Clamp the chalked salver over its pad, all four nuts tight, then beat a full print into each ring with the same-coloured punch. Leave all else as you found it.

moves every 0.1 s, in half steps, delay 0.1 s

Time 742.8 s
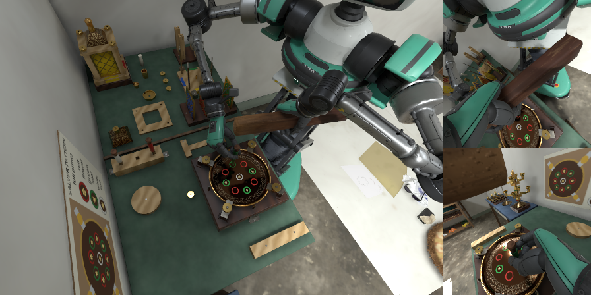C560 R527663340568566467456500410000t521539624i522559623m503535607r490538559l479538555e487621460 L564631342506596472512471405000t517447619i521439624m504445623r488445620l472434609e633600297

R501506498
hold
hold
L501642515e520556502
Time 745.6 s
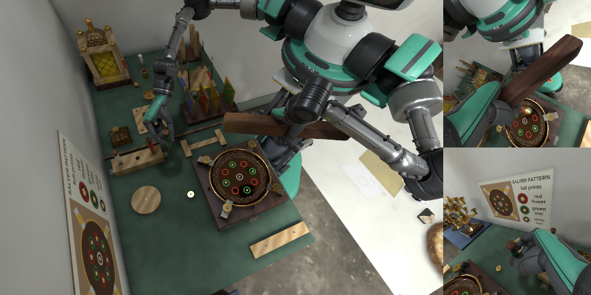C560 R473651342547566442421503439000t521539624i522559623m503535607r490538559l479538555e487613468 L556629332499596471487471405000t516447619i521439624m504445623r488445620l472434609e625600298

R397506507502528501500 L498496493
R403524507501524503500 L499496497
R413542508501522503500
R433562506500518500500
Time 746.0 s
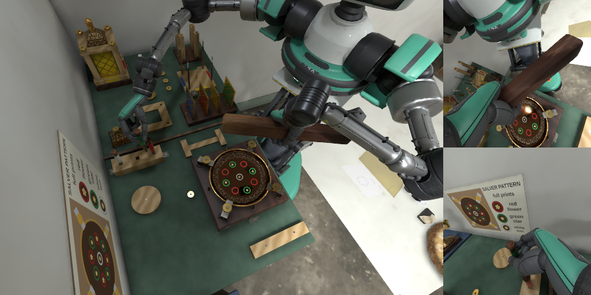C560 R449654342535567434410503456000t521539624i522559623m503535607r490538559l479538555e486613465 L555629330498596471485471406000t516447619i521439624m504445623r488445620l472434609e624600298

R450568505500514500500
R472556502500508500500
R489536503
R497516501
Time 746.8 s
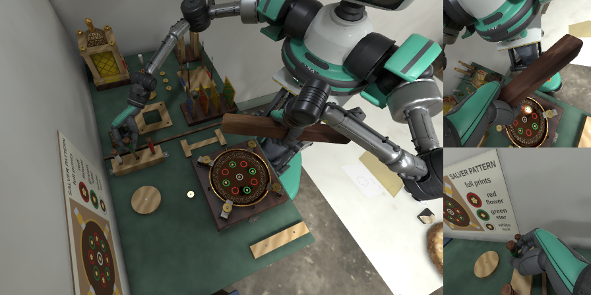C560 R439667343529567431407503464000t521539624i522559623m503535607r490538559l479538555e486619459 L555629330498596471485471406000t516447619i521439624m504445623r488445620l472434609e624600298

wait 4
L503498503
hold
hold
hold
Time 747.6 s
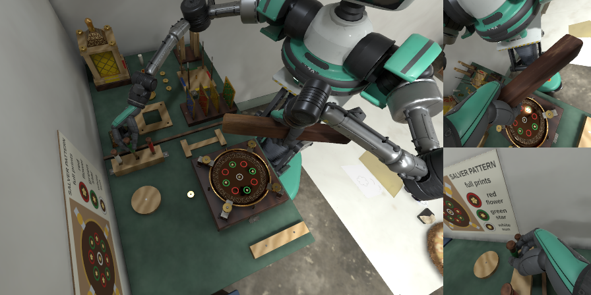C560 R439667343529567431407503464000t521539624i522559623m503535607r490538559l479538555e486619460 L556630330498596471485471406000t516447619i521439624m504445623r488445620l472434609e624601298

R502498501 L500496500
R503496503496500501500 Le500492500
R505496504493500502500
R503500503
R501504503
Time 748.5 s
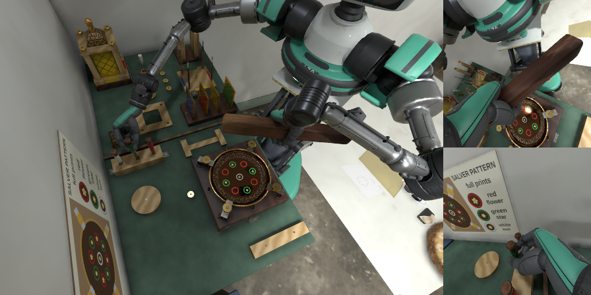C560 R440669343528565429407501464000t521539624i522559623m503535607r490538559l479538555e487620460 L556630330498596471485471406000t516447619i521439624m504445623r488445620l472434609e624600298

R501504503
R502506501
R500508500
R500510500
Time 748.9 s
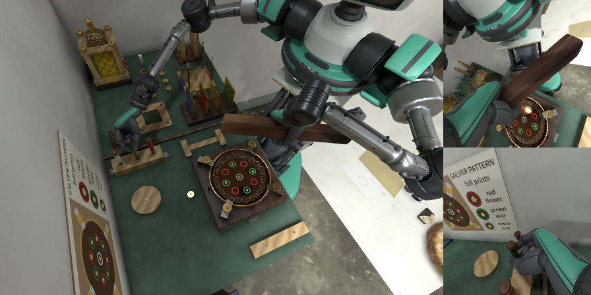C560 R440670343528565429407501464000t521539624i522559623m503535607r490538559l479538555e487620460 L556630330498596471485471406000t516447619i521439624m504445623r488445620l472434609e624600298

R502510501
R502510501
R501510503
R499510502
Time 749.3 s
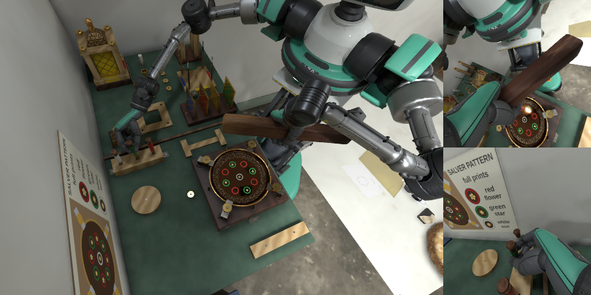C560 R440672343528565429407501464000t521539624i522559623m503535607r490538559l479538555e487621460 L556630330498596471485471406000t516447619i521439624m504445623r488445620l472434609e624600298

R499512502
R500512500
R502510501
R502508501
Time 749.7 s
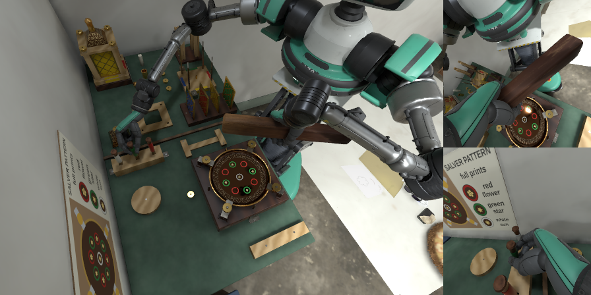C560 R440675343528565429407501464000t521539624i522559623m503535607r490538559l479538555e487622459 L556630330498596471485471406000t516447619i521439624m504445623r488445620l472434609e624600298

R501506503
hold
hold
R500498500
Rt498508497i499493497m502506504
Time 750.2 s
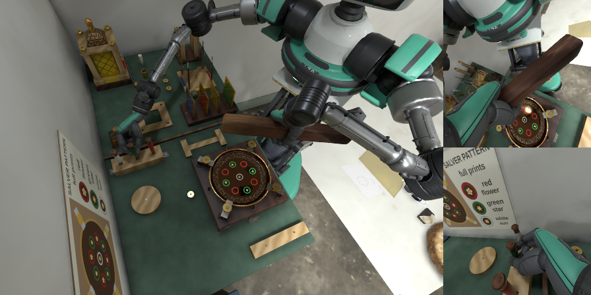C560 R440676343528565429407501464000t521539624i522559623m503535607r490538559l479538555e487623459 L556630330498596471485471406000t516447619i521439624m504445623r488445620l472434609e624600298

Rt499488500i499506500m502508505
hold
Rt501488499i498506499m500508506 Lt503485492l502501500
Rt499485499i499506499m501503502
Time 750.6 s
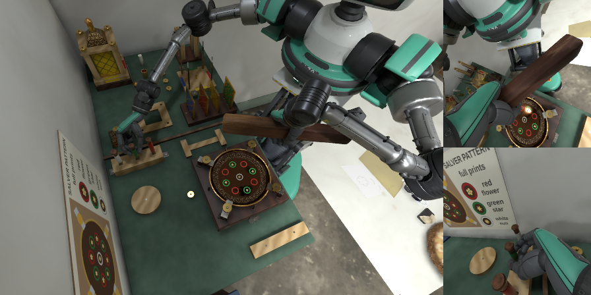C560 R440676343528565429407501464008t520530624i521564623m505542611r490538559l479538555e487623459 L556630330498596471485471406000t517447619i521439624m504445623r488445620l472434609e624600298

Rt499493500i499506499m500499499
Rt499497501i501506499m500497498
Ri501509500
Rt499501501i501505502m500498499
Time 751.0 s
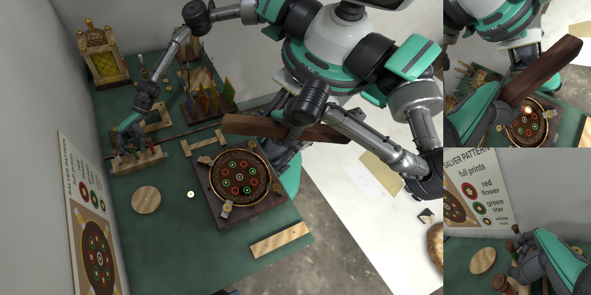C560 R440676343528565429407501464020t520521624i521570622m505542611r490538559l479538555e487623459 L556630330498596471485471406000t517447619i521439624m504445623r488445620l473433609e624600298

Ri500500501 Ll500501500
Rt498500500i500497501
Ri500498501
Rt499500500
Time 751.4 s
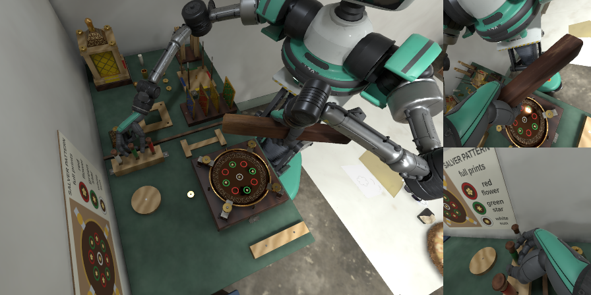C560 R440676343528565429407501464020t518522624i521573623m505540610r490538559l479538555e487623459 L556630330498596471485471406000t517447619i521439624m504445623r488445620l473433609e624600298

hold
R497494510i500501501
R493488521e498484514
R499480535502494501500
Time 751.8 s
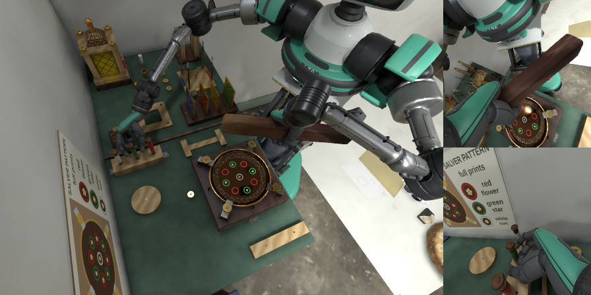C560 R439676344528565429407501464020t518522624i521574625m505540610r490538559l479538555e487623459 L556630330498596471485471406000t517447619i521439624m504445623r488445620l473433609e624600298

R511476545506486502500
R530484545507476504500
R546490533509470505500
R546496521509474505500
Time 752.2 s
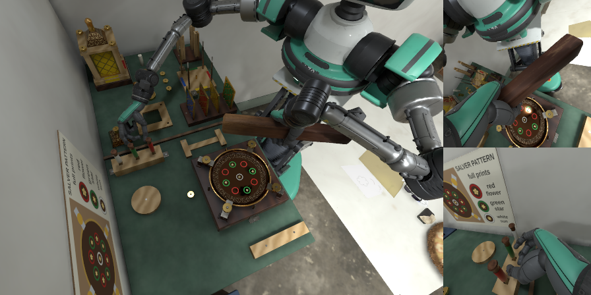C560 R443673353534568435411500454021t518522624i521575625m505540610r490538559l479538555e488619466 L556630330498596471485471406000t517447619i521439624m504445623r488445620l473433609e624600298

R534496513505480504500
R519500506 L502496501
R507500504502496501500
hold
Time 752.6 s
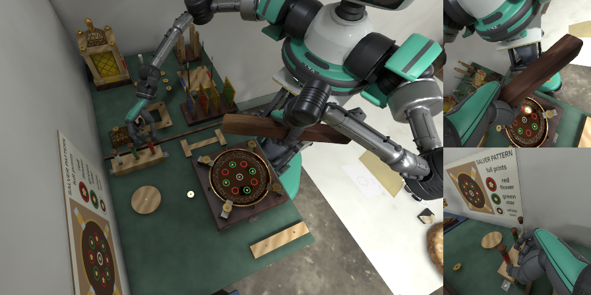C560 R449673356539571442417500444021t518522624i521575625m505540610r490538559l479538555e489618470 L556630330498596471485471406000t517447619i521439624m504445623r488445620l473433609e624600298

hold
R507504490
R512512481498500499500
R518516476
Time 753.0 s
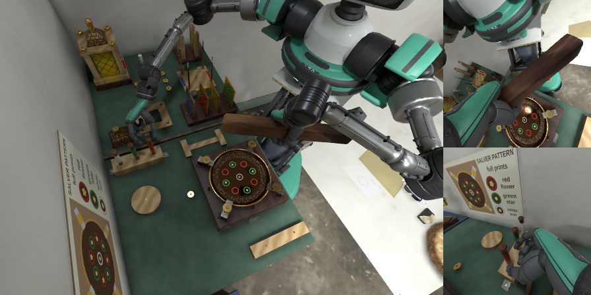C560 R450673355539572443417501444021t518522624i521575625m505540610r490538559l479538555e489618470 L556629330498596471485471406000t517447619i521439624m504445623r488445620l473433609e624599298

R518516476
R514512481
R508508488
R504504495
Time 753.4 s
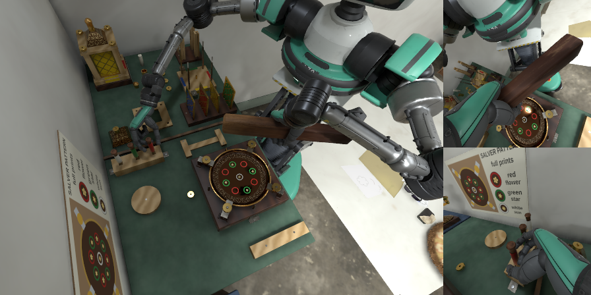C560 R453676350540571442417500444021t518522624i521575625m505540610r490538559l479538555e488620467 L556629330498596471485471406000t517447619i521439624m504445623r488445620l473433609e624600298

hold
hold
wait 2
Rt499513501i500494501
Ri501487498
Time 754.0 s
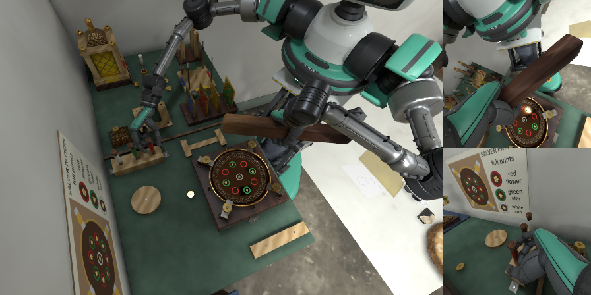C560 R453677350540571442417500444021t518522624i521575625m505540610r490538559l479538555e488620466 L556629330498596471485471406000t517447619i521439624m504445623r488445620l473433609e624600298

Rt500514500
Rt501513498i500487497
Rt501509498i499488496
Rt501510497i499488495
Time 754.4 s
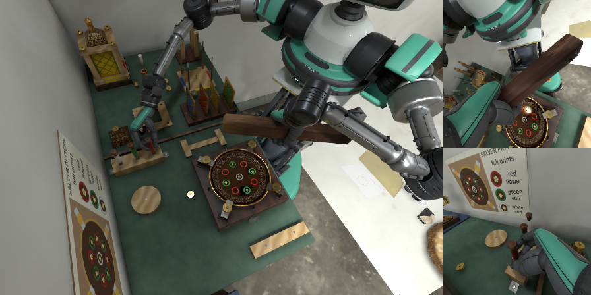C560 R453677350540571442417500444000t517536625i522562623m505540610r490538559l479538555e488620466 L556629330498596471485471406000t517447619i521439624m504445623r488445620l473433609e624600298

Rt501514495
Rt502520493
Rt502524490m500502501
Rt503528487
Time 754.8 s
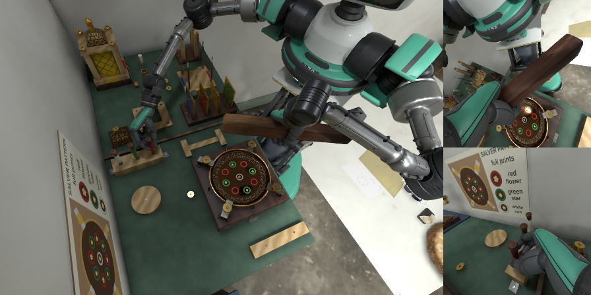C560 R453677350540571442417501444000t518537625i522560622m505539609r490538559l479538555e488620466 L556629330498596471485471406000t517447619i521439624m504445623r488445620l473433609e624600298

Rt502528486m500502501
hold
hold
Rt499501500m500498500
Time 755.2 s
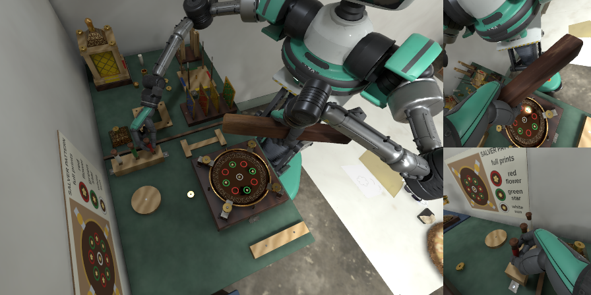C560 R453677350540571442417501444000t519542623i523564623m505541610r490538559l479538555e488620466 L556629330498596471485471406000t517447619i521439624m504445623r488445620l473433609e624600298

R500488500m500496500
R500474500t498502500m501495500 L501498504
R500456500t499507498 L502498507502496501500
R502438501t499512497m500501502 L501498509502494501500
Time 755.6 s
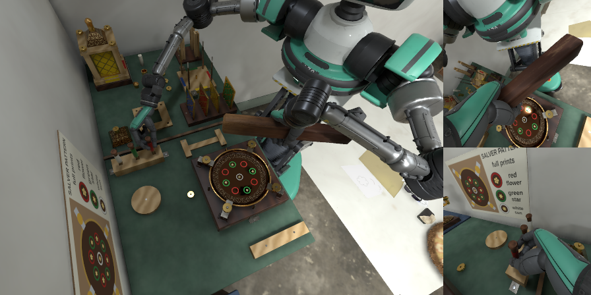C560 R453675350540571442417500444000t518537625i523560622m505537609r490538559l479538555e488619467 L556630330498596471485471406000t517447619i521439624m504445623r488445620l473433609e624600298

R509420497498498499500t500517495m499506503 L501498511500492500500t504485491l499502500
R525408493497494501500e496466513 L501498517500490500500
R549414484499488502500t501507497m500504500 L502498521500488500500
R574428479499484502500t502511495m501504501 L503498522502486501500
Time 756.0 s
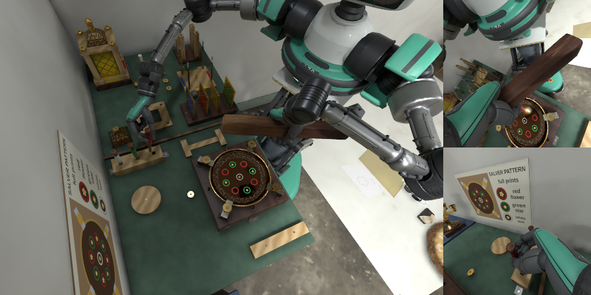C560 R455660349540571442418500443000t518538625i523560622m504539609r490538559l479538555e488614469 L556630332500596471490471405000t517447619i521439624m504445623r488445620l472434609e624600298

R593452473497478501500t502513493 L503500524502484501500t503485492l501503500
R604476470497476501500t502517491m501505504 L503500524500482500500
R611494468497474501500t502521490m501505506 L501500523499484502500
R611500468499474502500t501524489m501504505 L500500521501486503500
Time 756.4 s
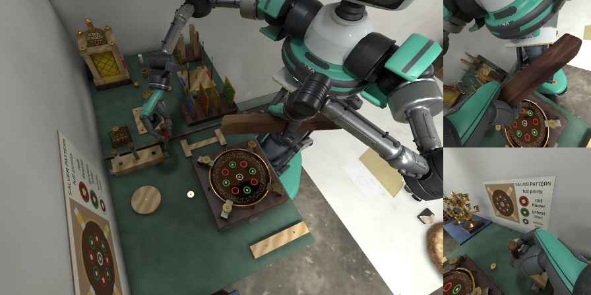C560 R473649344547571448427498432000t518538624i523560622m504540607r490538559l479538555e487612470 L556630337504596471501471404000t517447619i521439624m504445623r488445620l472435609e625600298

R611498468497474503500e493506475 L501500517502488501500
R611498468497476503500e493506470 L502498513500490500500
R609502467497476501500e494512467 L501498509500494500500
R602510469499476502500e496516461 L502498507
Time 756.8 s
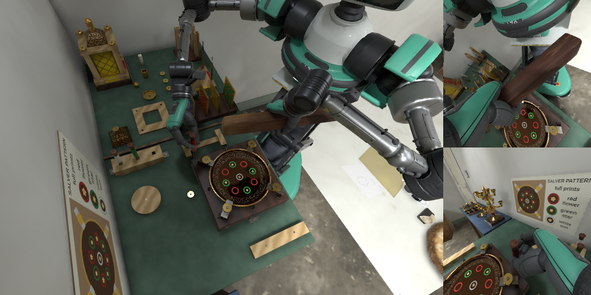C560 R496650338554572455440495420000t519540623i523562623m505541609r490538559l479538555e486613465 L556631341506596471509471405000t517447619i521439624m504445623r488445620l472435609e625600298

R590524474499480502500e498520461 L503498505502498501500
R576538480497484501500e500524466
R559544485497486501500 L499496502
R541536490497490501500
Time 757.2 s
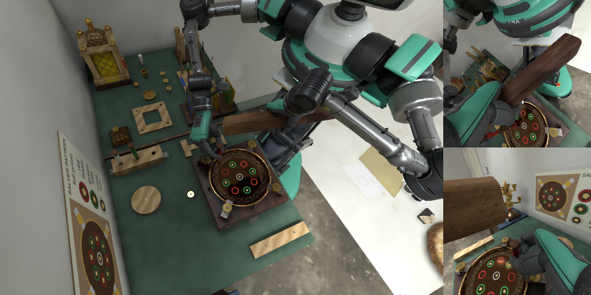C560 R515654333559572463452494412000t519540623i523562623m505541609r490538559l479538555e486617457 L557631342506596472511471405000t517447619i521439624m504445623r488445620l472435609e625600298

R523522495
R511508499500498500500
R502500501
hold
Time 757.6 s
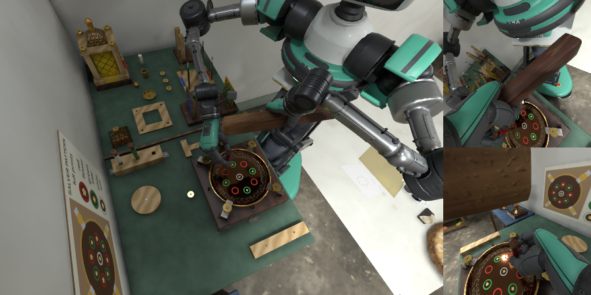C560 R521660332560572465457493410000t519540623i523562623m505541609r490538559l479538555e486621454 L557631342506596472511471405000t517447619i521439624m504445623r488445620l472435609e625600298

hold
R500498500502500501500
R500500500506500502500
R500504500510500503500
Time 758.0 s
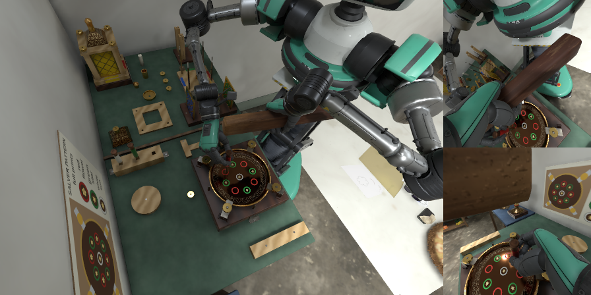C560 R521660332560572466457494410000t519540623i523562623m505541609r490538559l479538555e486620454 L557631342506596472511471405000t517447619i521439624m504445623r488445620l472435609e625600298

R497508501513500504500
R499508502511500504500
R500504500509500505500
R502502501
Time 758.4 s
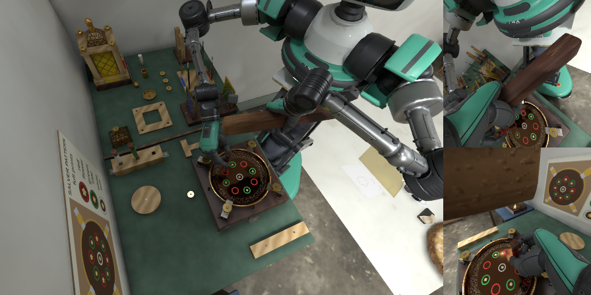C560 R520661332558576472457499410000t519540623i523562623m505541609r490538559l479538555e486620452 L557631342506596472511471405000t517447619i521439624m504445623r488445620l472435609e625600298

hold
hold
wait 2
R499502502
R499504502 Lt502485492l501503499
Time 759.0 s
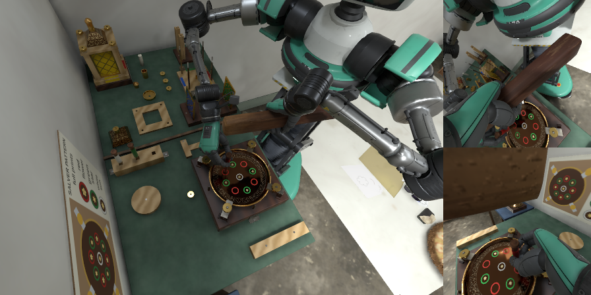C560 R520662332557577473457501410000t519540623i523562623m505542610r490538559l479538555e486620451 L557631342506596472511471405000t517447619i521439624m504445623r488445620l472435609e625600298

R500506500
R500506500
R502506501
R502506501
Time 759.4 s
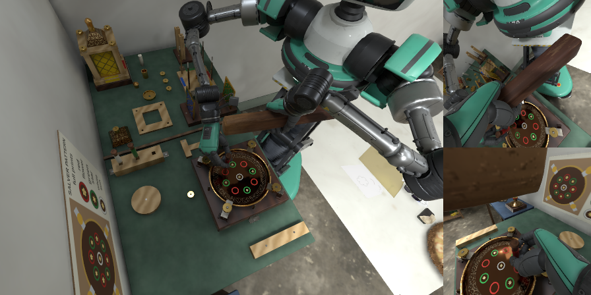C560 R520663332557577473457500410000t519540623i523562623m505541609r490538559l479538555e486620451 L557631342506596472511471405000t517447619i521439624m504445623r488445620l473436609e625600298

R502506501
R499506502
hold
hold
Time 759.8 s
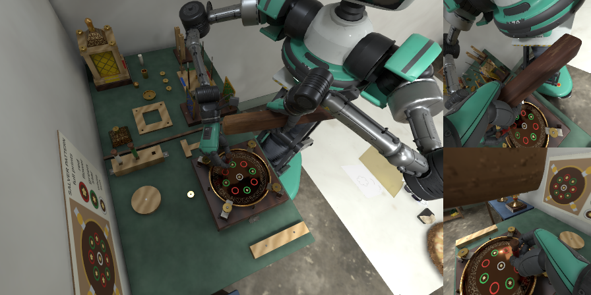C560 R520664332557577473457500410000t519541623i523563623m505541609r490538559l479538555e486620451 L557631342506596472511471405000t517447619i521439624m504445623r488445620l473436609e625600298

hold
L501496484
L502496467
L503496457500502500500
L502496461
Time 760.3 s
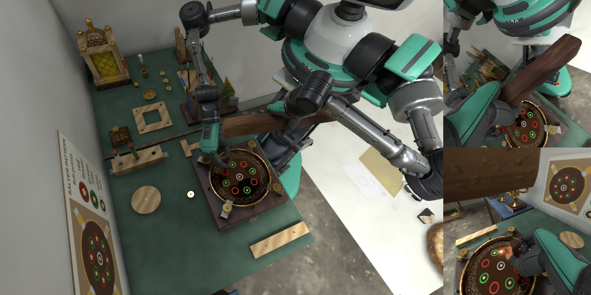C560 R520664332557577473457500410000t519541623i523563623m505541609r490538559l479538555e486620451 L557631339506596472511471405000t517447619i521439624m504445623r488445620l473436609e626600298

L500494475
L500518494
L502642513e523550501
L507730525498500499500e528582505
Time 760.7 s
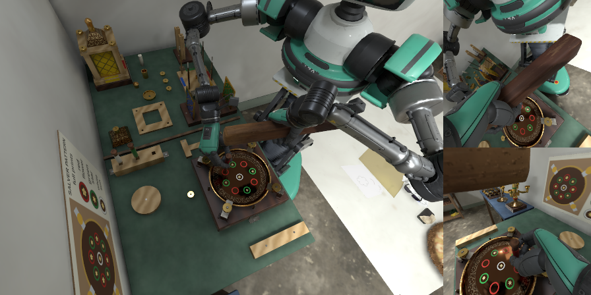C560 R520664332557577473457500410000t519541623i523563623m505541609r490538559l479538555e486620451 L557631333506596472510471405000t517447619i521439624m504445623r488445620l473436609e628601297

L506566508500500500500e510522501
L495330484i499512496l501501500e482436496
L493292483t501485492i499514495l500500501e478420497
L500404500
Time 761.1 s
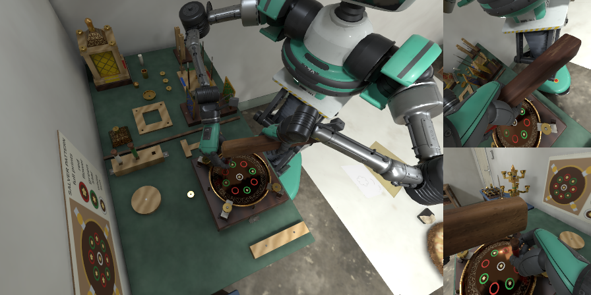C560 R520664332557577473457500410000t520542622i523563623m505541610r490538559l479538555e486620451 L557642333506596471511471405000t517447619i521439624m504445623r488445620l473436609e630604297

Lt502485492i499513496l500501500
R501506498 Ll500503499
hold
L500496500
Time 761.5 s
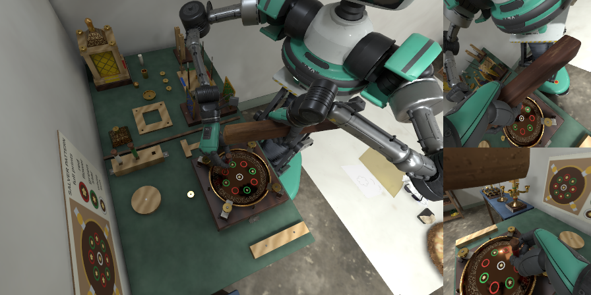C560 R520664332557577473457500410000t520542622i524563623m505541610r490538559l479538555e486620451 L557631333506596471510471405000t516447619i520438624m504445623r488445620l473435609e628600297

L498496499
hold
hold
hold
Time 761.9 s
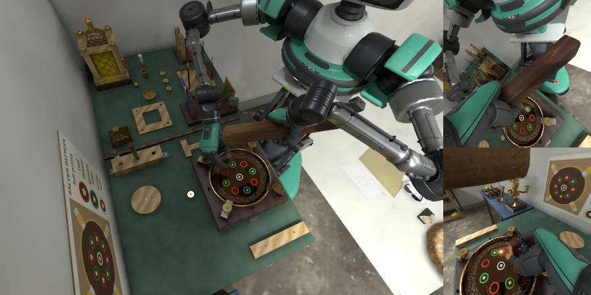C560 R520664332557577473457500410000t520542622i524563623m505541610r490538559l479538555e486620451 L557631333506596471510471405000t516447619i520438624m504445623r488445620l472436609e628600297

L502640513e521556500
L507738523e530592505
L508582509e512532502
R500506500 L495330484e482434496
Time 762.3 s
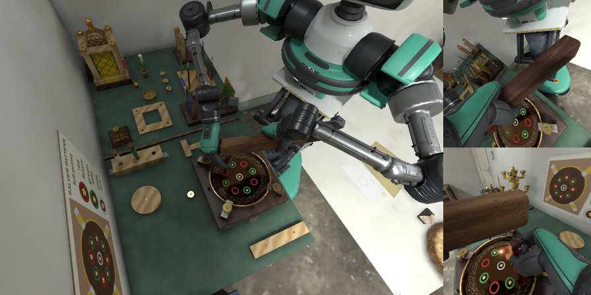C560 R520664332557577473457500410000t520542622i524563623m505541610r490538559l479538555e486621451 L558655336507596471510471405000t516447619i520438624m504445623r488445620l472436609e631610298

L492292485e476420497
L500406500
hold
hold
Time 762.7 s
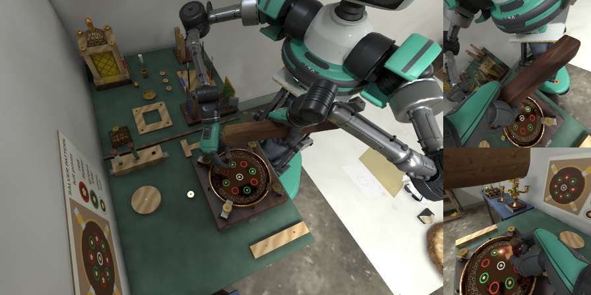C560 R520664333557577473457500410000t520542622i524564623m505541610r490538559l479538555e486621451 L557630333506596471510471405000t516447619i520438624m504445623r488445620l472436609e628600297

hold
hold
L502642513e523556501
L505738523e530592505
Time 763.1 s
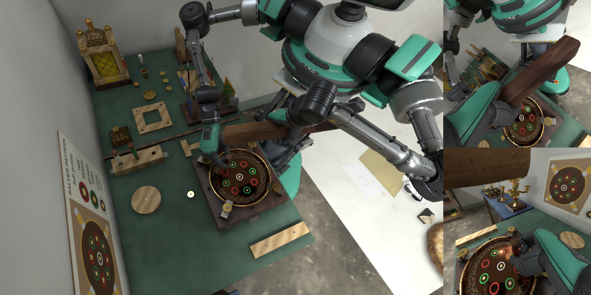C560 R520664332557577473457500410000t520542622i524564623m505541610r490538559l479538555e486621451 L557631333506596471510471405000t516447619i520438624m504445623r488445620l472436609e628600297

L508582509e512532502
L497330484e482436496
L493292483e478420497
R501504504 L501406498
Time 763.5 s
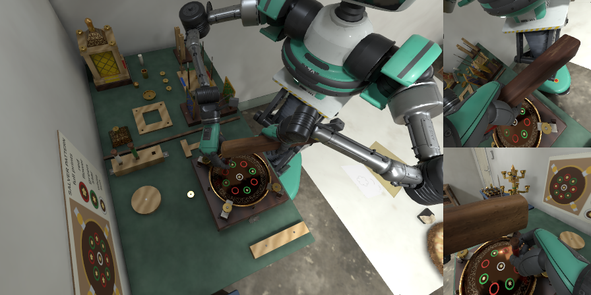C560 R520664332557577473457500410000t520542622i524564623m505541610r490538559l479538555e486620451 L557642333506596471511471405000t516447619i520438624m504445623r488445620l472436609e630604297

hold
R501506498
hold
hold
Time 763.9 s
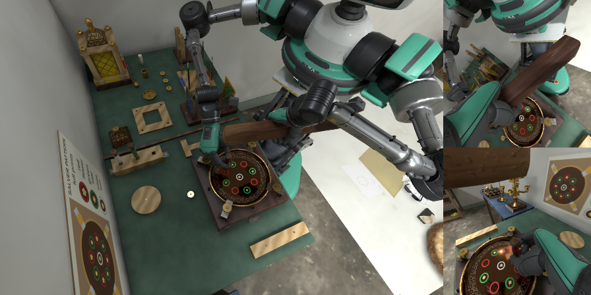C560 R520664332557577473457500410000t520542622i524564623m505541610r490538559l479538555e486620451 L557631333506596471510471405000t516447619i520438624m504445623r488445620l472436609e628600297

L501640515e521554500
L505738525e528592505
L506580508e510532501
R500506500 L495330482e482436496
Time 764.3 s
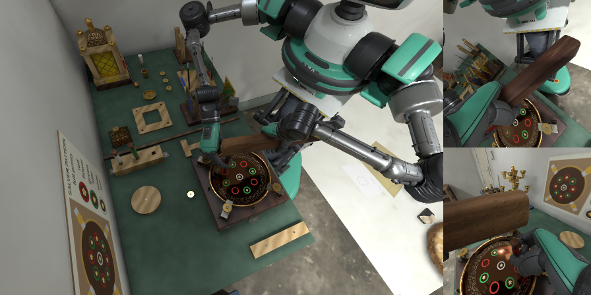C560 R520664332557577473457500410000t520542622i524564623m505541610r490538559l479538555e486621451 L557655336507596471510471405000t516447619i520438624m504445623r488445620l472436609e631609298

L493292483e478420497
L503406499
hold
L499498497
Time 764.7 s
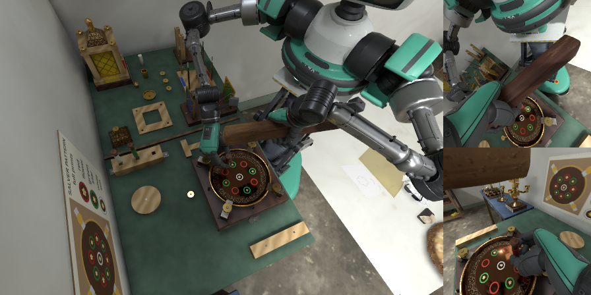C560 R520664333557577473457500410000t520543622i524564623m505541610r490538559l479538555e486620451 L557630333506596471510471405000t517447619i520438624m504445623r488445620l472436609e628600297

L498522499
L502642513e518556502
L507728523e530588505
L506564508e510524501
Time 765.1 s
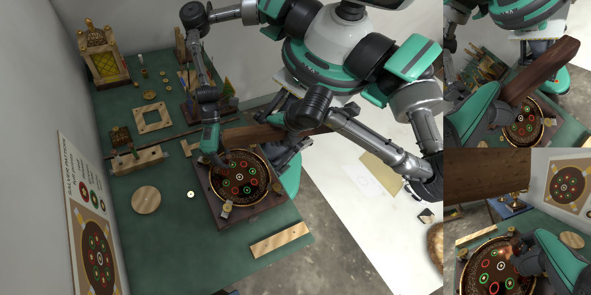C560 R520664332557577473457500410000t520543622i524564623m505541610r490538559l479538555e486620451 L557641334506596471511471405000t516447619i520438624m504445623r488445620l472436609e629604297

L495330484e482434496
L493292483
L501404498
hold
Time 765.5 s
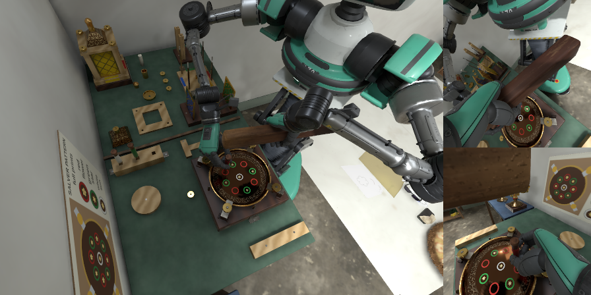C560 R520664332557577473457500410000t520543622i524564623m505541610r490538559l479538555e486620451 L557632333505596471511471405000t517447619i520438624m504445623r488445620l472436609e629600297

hold
hold
hold
L501642515e518556502
